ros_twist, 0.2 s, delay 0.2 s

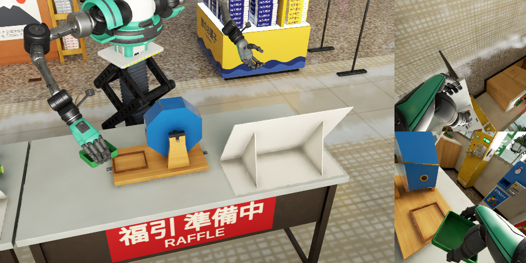R 451 -590 109, 1 21 -98, 99 -10 -1, 85, tips 15 -4 124, 21 96 125, 4 96 125, -13 96 121, -28 105 101. L 553 307 178, 98 -22 0, -4 -17 99, 55, tips 15 -12 124, 21 -82 125, 4 -82 125, -12 -83 121, -28 -85 110. Base. Camera 1432 -1209 951, -53 63 -57, 77 64 -1

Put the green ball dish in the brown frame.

right_twist: {linear: {x: 0.029, y: 0.099, z: -0.051}, angular: {x: -0.04, y: -0.01, z: -0.82}}
right_gripper: {position: 0.071}
right_thumb: {thumb_x: 0.000, thumb_y: 0.000, thumb_z: 0.000}
right_index: {index_x: 0.000, index_y: 0.000, index_z: 0.000}
right_middle: {middle_x: 0.000, middle_y: 0.000, middle_z: 0.000}
right_ring: {ring_x: 0.000, ring_y: 0.000, ring_z: 0.000}
right_little: {little_x: 0.000, little_y: 0.000, little_z: 0.000}
left_twist: {linear: {x: 0.000, y: 0.000, z: 0.000}, angular: {x: 0.00, y: 0.00, z: 0.00}}
left_gripper: {position: 0.055}
left_thumb: {thumb_x: 0.000, thumb_y: 0.000, thumb_z: 0.000}
left_index: {index_x: 0.000, index_y: 0.000, index_z: 0.000}
left_middle: {middle_x: 0.000, middle_y: 0.000, middle_z: 0.000}
left_ring: {ring_x: 0.000, ring_y: 0.000, ring_z: 0.000}
left_little: {little_x: 0.000, little_y: 0.000, little_z: 0.000}
cmd_vel: {linear: {x: 0.000, y: 0.000}, angular: {z: 0.00}}
